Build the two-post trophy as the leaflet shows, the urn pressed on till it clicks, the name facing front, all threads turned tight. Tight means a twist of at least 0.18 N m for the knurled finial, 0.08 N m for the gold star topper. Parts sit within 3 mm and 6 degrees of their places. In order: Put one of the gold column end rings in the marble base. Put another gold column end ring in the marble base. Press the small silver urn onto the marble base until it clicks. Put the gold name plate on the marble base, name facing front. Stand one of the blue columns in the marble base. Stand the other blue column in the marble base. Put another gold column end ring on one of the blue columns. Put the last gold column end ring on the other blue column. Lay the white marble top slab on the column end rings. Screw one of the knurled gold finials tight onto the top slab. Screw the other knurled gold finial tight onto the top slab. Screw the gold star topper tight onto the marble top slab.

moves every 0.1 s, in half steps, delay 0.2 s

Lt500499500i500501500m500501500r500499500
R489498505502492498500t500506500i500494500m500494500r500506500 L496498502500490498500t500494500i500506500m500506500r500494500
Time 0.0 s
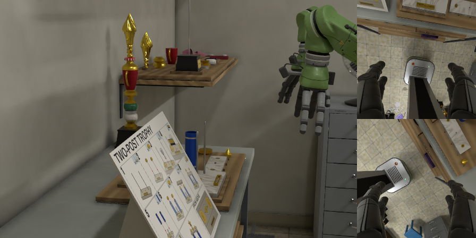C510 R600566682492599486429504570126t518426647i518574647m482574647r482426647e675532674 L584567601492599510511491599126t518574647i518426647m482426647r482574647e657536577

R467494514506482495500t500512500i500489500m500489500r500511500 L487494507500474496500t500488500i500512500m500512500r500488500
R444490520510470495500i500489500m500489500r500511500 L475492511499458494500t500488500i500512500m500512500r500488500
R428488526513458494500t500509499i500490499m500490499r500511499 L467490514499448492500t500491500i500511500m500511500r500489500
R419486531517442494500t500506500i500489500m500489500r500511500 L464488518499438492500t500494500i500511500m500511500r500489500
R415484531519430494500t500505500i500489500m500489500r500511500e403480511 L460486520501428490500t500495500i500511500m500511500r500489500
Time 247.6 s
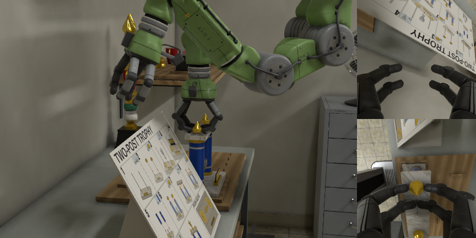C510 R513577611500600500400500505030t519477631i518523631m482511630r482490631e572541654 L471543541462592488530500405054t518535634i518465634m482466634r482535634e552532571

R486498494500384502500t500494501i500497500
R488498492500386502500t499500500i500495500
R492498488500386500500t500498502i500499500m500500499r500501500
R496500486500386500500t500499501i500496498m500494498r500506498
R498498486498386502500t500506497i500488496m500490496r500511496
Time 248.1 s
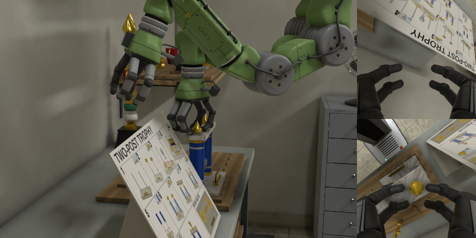C510 R509577609500600500447500415036t518472631i518524630m482522630r482477630e569537652 L471543541462592488530500405054t518535634i518465634m482466634r482535634e552532571

R500500486498386502500i500488496
R504500484500384500500t500505500i500502502m500505502r500495502
R510498488500384500500
R514498490500386502500i500506502
R516498492500386502500i500503501
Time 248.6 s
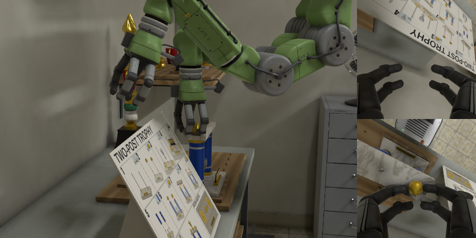C510 R509577605500600500549500413028t518477630i518521630m482519629r482481630e569533650 L471543540462592488530500405054t518535634i518465634m482466634r482535634e552532571

R518498492500386500500
R518498496500386500500i500499500
R518498498500384500500
R520500501500386500500
R520500505500386500500
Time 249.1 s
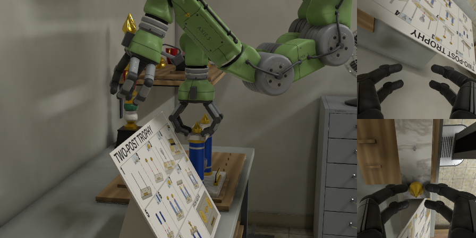C510 R513577603500600500599500511030t518477631i518523631m482523631r482477631e572530650 L471543541462592488530500405054t518535634i518465634m482466634r482535634e552532571

R518498512498384500500
R516498514500386500500
R512500516500386502500
R510500516500384500500
R506498518500386500500
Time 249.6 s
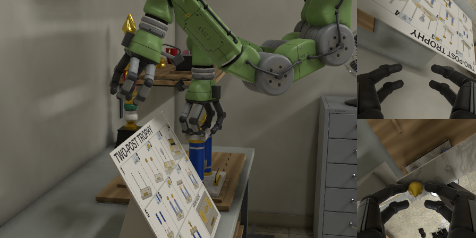C510 R517577605500600500549500587029t518477631i518523631m482523631r482477631e576529654 L471543541462592488530500405054t518535634i518465634m482466634r482535634e552532571

R502498520500386500500
R498498518500386500500
R496500518500388500500
R494500514500404502500
R496498510500426500500
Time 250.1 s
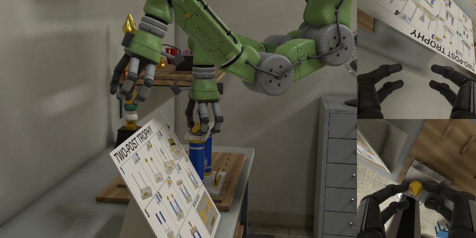C510 R517577609500600500448500585029t518477631i518523631m482523631r482477631e577525657 L471543541462592488530500405054t518535634i518465634m482466634r482535634e552532571

R498498506500458500500
hold
hold
hold
Rt500506500i500494500m500494500r500506500
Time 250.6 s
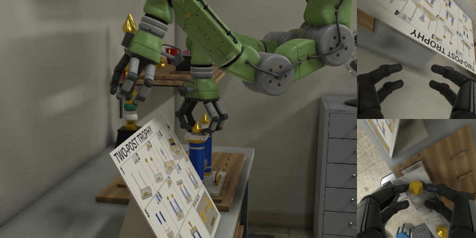C510 R516577611500600500422500562029t518477631i518523631m482523631r482477631e577523657 L471543541462592488530500405054t518535634i518465634m482466634r482535634e552532571

Rt500511500i500489500m500489500r500511500
Rt500502499i500496499m500496499r500504499
R502500502500506500500t500506495i500490493m500491494r500509494
R504502500500528500500t500512490i500480486m500485488r500515488
R508498496500554500500t500516490i500476484m500481487r500519487
R510496490500582500500t500515491i500478486m500487492r500513492
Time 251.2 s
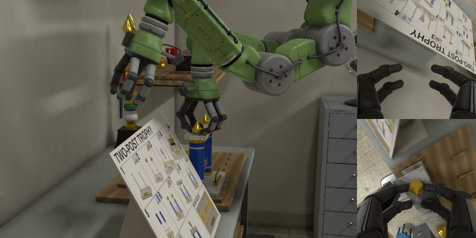C510 R516577610500600500427500569021t518481630i518518629m482511626r482489626e577524657 L471543541462592488530500405054t518535634i518465634m482466634r482535634e552532571

R508496488500604500500t500519491i500474486m500488496r500512496
R506496486500612500500r500512495
R502496484500614500500t500518490
R498498486500614500500i500475484m500489493r500512492
R494500488500614500500t500517490i500476485m500490494r500511493
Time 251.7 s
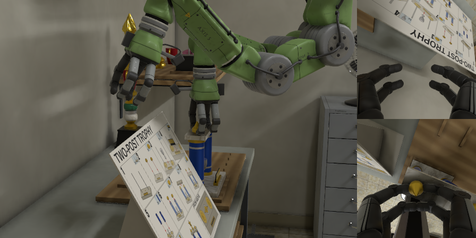C510 R518577607500600500499500600020t518482631i518518631m482506625r482494625e577527655 L471543541461592488530500405054t518535634i518465634m482466634r482535634e552532571

R492500490500614500500t500516490i500477486m500492494r500509494
R490498492500614500500t500515491i500478487m500493495
R488498494500614500500t500514492i500479488m500493496r500507495
R486498498500614500500m500494496
R486498502500614500500t501514492i500480488r500507496
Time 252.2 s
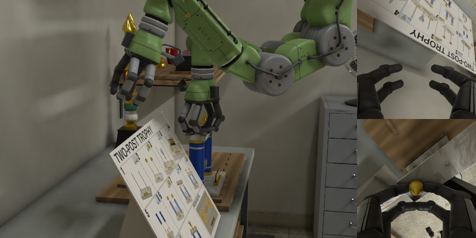C510 R515577603500600500586500550020t518482631i518518631m482506625r482494626e573530651 L471543540462592488530500405054t518535634i518465634m482466634r482535634e552532571

R484500504500614500500
R486500508500614500500
R488498512500614500500t500513493i500480489m500495497r500506497
R490498516500614500500
R492498518500614500500
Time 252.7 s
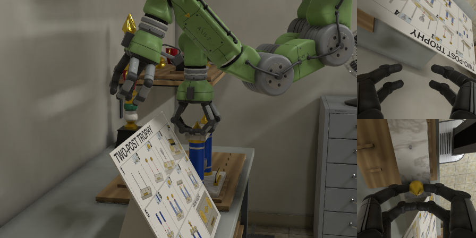C510 R511577603500600500587500450020t519482631i518518631m482506625r482494626e569532650 L471543541462592488530500405054t518535634i518465634m482466634r482535634e552532571

R497498520500614500500
R501498522500614500500
R503500520498612500500
R506500520498612500500
R510498520500614500500
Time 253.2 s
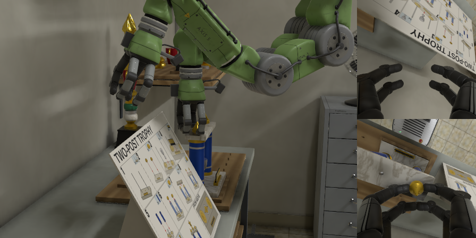C510 R508577607500600500499500400020t518482631i518518631m482506625r482494626e569536652 L471543541462592488530500405054t518535634i518465634m482466634r482535634e552532571

R512498518500614498500
R516500514500612500500
R518498512500612500500
R520498507500614500500
R518498504500610500500
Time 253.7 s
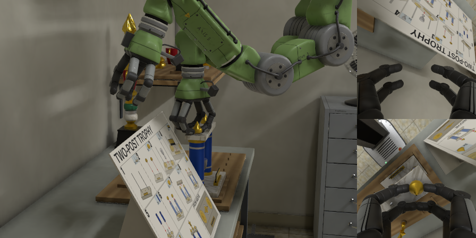C510 R511577611499600500413499451020t518482631i518519631m482506625r482494626e571540654 L471543541462592488530500405054t518535634i518465634m482466634r482535634e552532571

R516498502500594500500
R514498500500574500500
R508498500500542500500
hold
hold
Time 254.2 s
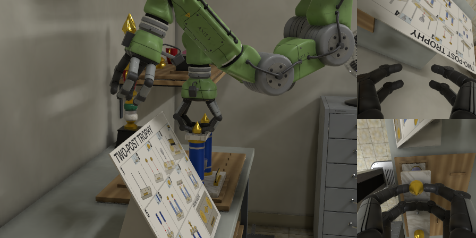C510 R515577611499600500405499532020t518482631i518518631m482506625r482494626e573542654 L471543541462592488530500405054t518535634i518465634m482466634r482535634e552532571

hold
Rt500507497i500489495m500497499r500503499
Rt500501500i500499500m500499500r500501500
Rt500499500i500501500m500501500r500499500
R502500502500494500500t500499500i500501500m500502500r500498500
R498500502500472500500t500498499i500502499m500502499r500498499
R494500504500444500500t500497500i500502500m500503500r500497500
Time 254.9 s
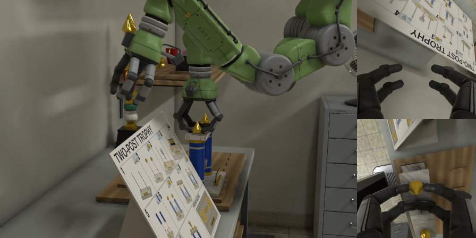C510 R515577611499600500405499533024t518480631i518520632m482507626r482493626e573542654 L471543541462592488530500405054t518535634i518465634m482466634r482535634e552532571

R488500502500416500500t500493501i500507500m500511502r500489502
R488500500500398500500t500494501i500507500m500512504r500488504
R488498496500390500500m500511504r500489504
R488500494500388500500i500503499r500493502
R490500492500386500500t500499500i500500499m500504502r500496501
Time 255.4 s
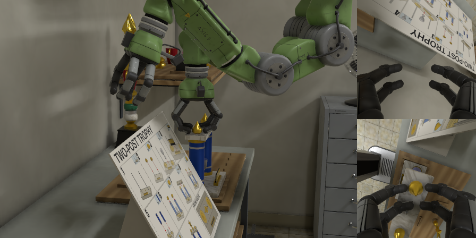C510 R511577611500600500410500457036t518474631i518527631m482519629r482481629e570540653 L471543541462592488530500405054t518535634i518465634m482466634r482535634e552532571

R492500490500386502500i500498500
R496498486500386502500t500501499i500497500
R498498484500388500500i500496500
R502498484500388500500t500503500i500498500
R506498486498386502500t500503500m500498499r500502500
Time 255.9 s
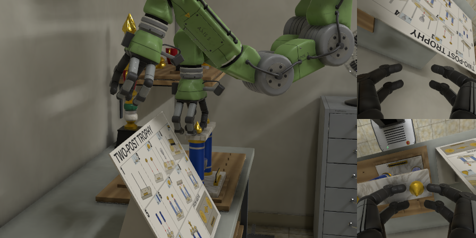C510 R509577608500600500482500402035t518474630i518525630m482522631r482478630e568536651 L471543541462592488530500405054t518535634i518465634m482466634r482535634e552532571

R512498488498388502500t500505499i500496498m500495498r500505498
R514498488500388500500t500501500i500499500m500501500r500499500
R514498490500386500500r500498501
R516498492500386500500
R518498496500388502500
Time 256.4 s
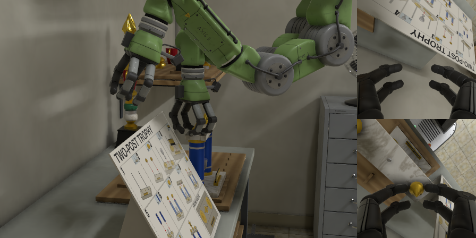C510 R510577604500600500576500435028t518478630i518522630m482520630r482479629e569533650 L471543541462592488530500405054t518535634i518465634m482466634r482535634e552532571

R520500499500388502500
R520498503500386500500
R520498507500386500500
R518498510500388500500
R514498512500388500500
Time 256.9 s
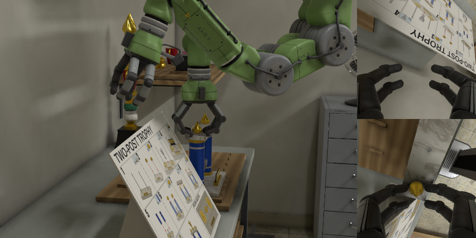C510 R515577603500600500594500534029t518477630i518522630m482523630r482477631e573531651 L471543541462592488530500405054t518535634i518465634m482466634r482535634e552532571

R512500516500386500500
R510500518500388500500
R506498518500388502500
R502498518500386500500
R498500520500386500500
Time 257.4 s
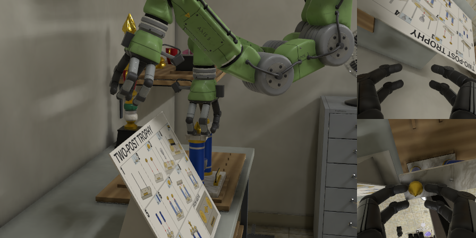C510 R518577606500600500518500598029t518477630i518522630m482523630r482477631e577529655 L471543541462592488530500405054t518535634i518465634m482466634r482535634e552532571

R496500518500390500500
R494498514500406500500e500474506 Le498502500
R494498510500428500500
R498498506500460500500
R502500504500486502500
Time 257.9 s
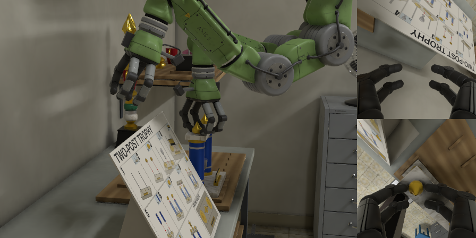C510 R516577610500600500430500571029t518477630i518522630m482523630r482477631e577523657 L471543541462592488530500405054t518535634i518465634m482466634r482535634e552532571

R502498502
hold
Rt500503500i500498500m500497500r500503500
Rt500509500i500492500m500492500r500509500
Rt500506500i500494500m500493500r500507499
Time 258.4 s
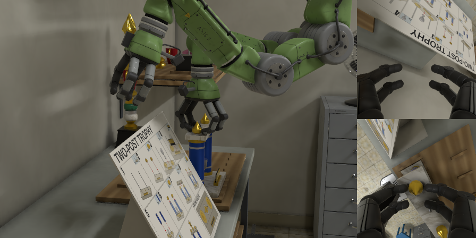C510 R516577611500600500422500563029t518477630i518522630m482523630r482477631e577523657 L471543541462592488530500405054t518535634i518465634m482466634r482535634e552532571

R502498502500502500500t500503498i500495498m500495497r500506497
R500500502500506500500t500508494i500486491m500488492r500514491
R504500500500528500500t500514490i500477484m500481486r500520486
R508498496500554500500t500515491m500483489
R508496490500582500500t500518491i500475486m500487494r500513494
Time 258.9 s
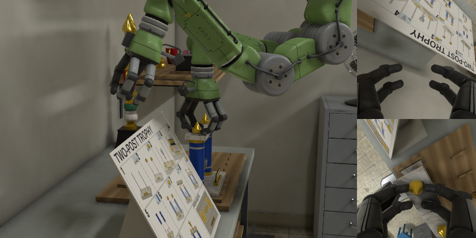C510 R516577610500600500428500569021t518481630i518518629m482508624r482493624e577524657 L471543541462592488530500405054t518535634i518465634m482466634r482535634e552532571

R508496488500604500500t500518491
R506496486500612500500t500518490
R502498484500614500500r500512493
R498498486500616502500
R494498486500614502500t500517490i500477486m500490494r500510493
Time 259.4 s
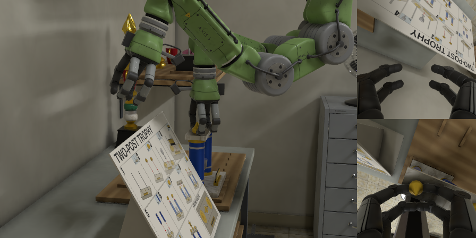C510 R518577606500600500510500600020t518482630i518518630m482506625r482494625e576527655 L471543541461592488530500405054t518535634i518465634m482466634r482535634e552532571

R492498488500614500500t500516491i500478487m500491495r500509494
R490498492498614500500
R486498494498616500500m500492495
R486498498500616500500i500479488r500508495
R484498502500614500500
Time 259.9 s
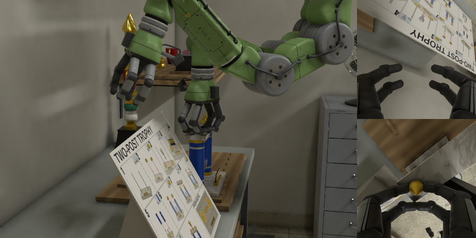C510 R515577603500600500586500550020t517482630i518518630m482506625r482494625e573530651 L471543541462592488530500405054t518535634i518465634m482466634r482535634e552532571

R484498504500614500500
R486498508500614500500t501515492
R488498512500614500500
R490498516498614500500i499479488m500493496
R492498518500614500500i499479488r500507495
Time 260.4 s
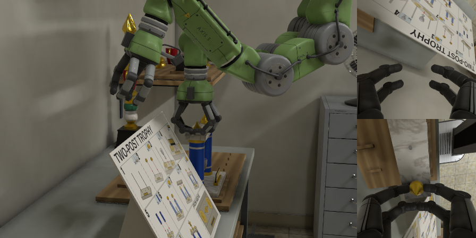C510 R510577603500600500581500441020t518482631i518518630m482506625r482494625e570532650 L471543541462592488530500405054t518535634i518465634m482466634r482535634e552532571

R497498520500614500500
R498498520500614500500
R502498520498614500500t501513492i499480488m500494496r500506496
R506498520498614500500
R510498520500614500500i499480489m500494497
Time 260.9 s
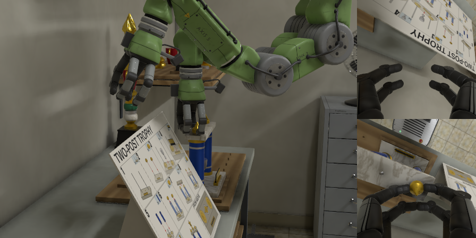C510 R508577607500600500489500401020t518483631i518519631m482506625r482494625e569535652 L471543541462592488530500405054t518535634i518465634m482466634r482535634e552532571

R514498518500614498500i499480489
R516498514500614500500i499479488
R518498510500612500500i499479488
R520498507500612500500
R520498503500610500500
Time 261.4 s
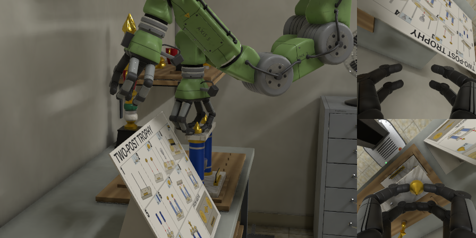C510 R511577611500600500413500451020t519483631i518519631m482506625r482494625e571539654 L471543541462592488530500405054t518535634i518465634m482466634r482535634e552532571

R516498502500594500500
R512498500498574500500
R508498500498542500500
hold
Rt499514492i500478487m500493496r500507495
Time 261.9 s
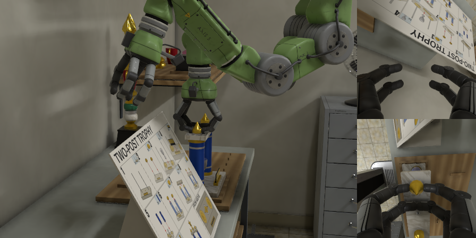C510 R515577611500600499406500534020t519483630i518519631m482506625r482494625e573542655 L471543541461592488530500405054t518535634i518465634m482466634r482535634e552532571

hold
Rt500511494i500483491m500495497r500506496
Rt500504498i500494498m500498499r500502499
Rt500499500i500500501m500501500r500499500
Rt500499500i500501500
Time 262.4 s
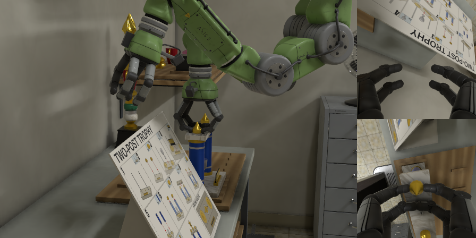C510 R515577611500600499406500534021t519482631i518519631m482506625r482494626e573542654 L471543541462592488530500405054t518535634i518465634m482466634r482535634e552532571

R502500502500494500500t500498500i500502500m500502500r500498500
R498500502500472500500t500498499i500502499m500502500r500498500
R494500504500444500500t500495499i500505499m500508501r500492501
R490498502500416500500t500494500i500507500m500512503r500488503
R486498500502398500500t500497500i500504500m500512504r500488504
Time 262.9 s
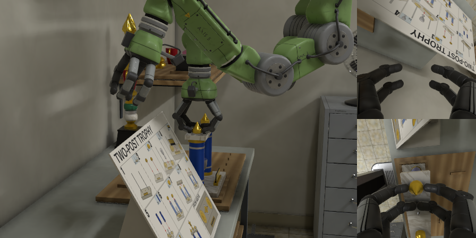C510 R514577611500600499401500514028t519478630i518522631m482510626r482491626e572541654 L471543541462592488530500405054t518535634i518465634m482466634r482535634e552532571

R486498496500390500500t500500501i500501500r500491503
R488498494500386500500t500502500i500498500m500505502r500495502
R490498490500386502500t500502500i500497500
R492498488500386502500m500502501
R496498486500386500500t500501500
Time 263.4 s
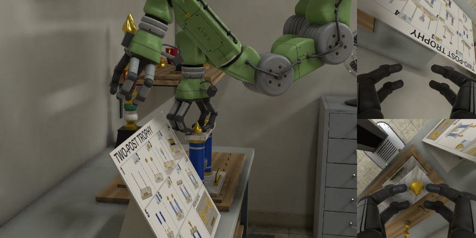C510 R510577610500600500435500424032t519476630i518524630m482522630r482478630e570537653 L471543541462592488530500405054t518535634i518465634m482466634r482535634e552532571

R500498484500386500500
R504498484498386500500
R506498486498386500500
R510498488500386502500
R514498488500386502500
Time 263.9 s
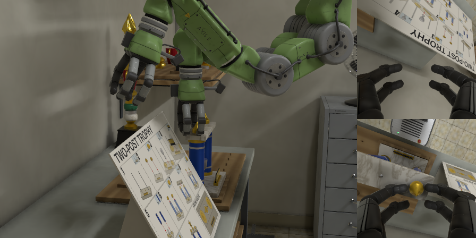C510 R509577605501600500535500406029t519477630i518523630m482523630r482478630e568534651 L471543541462592488530500405054t518535634i518465634m482466634r482535634e552532571

R516498490500386500500
R518498494500388500500
R518498496500388500500
R520498499500386500500
R520498503498386500500
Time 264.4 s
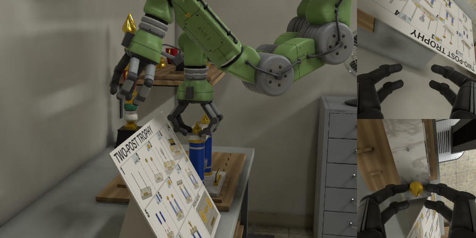C510 R513577603500600500600500494029t519477630i518523630m482523630r482478630e571532650 L471543541462592488530500405054t518535634i518465634m482466634r482535634e552532571

R520500507498386500500
R516500512500386502500
R514500514500386502500
R512498514500386500500
R510498518500386500500
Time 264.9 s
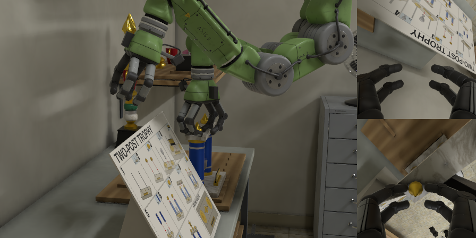C510 R517577605500600499554501584029t519477630i518523630m482523630r482478630e575530653 L471543541462592488530500405054t518535634i518465634m482466634r482535634e552532571

R504498520500386500500
R502500520500386500500
R498500518500386502500
R496498516500390502500
R494498514500406500500
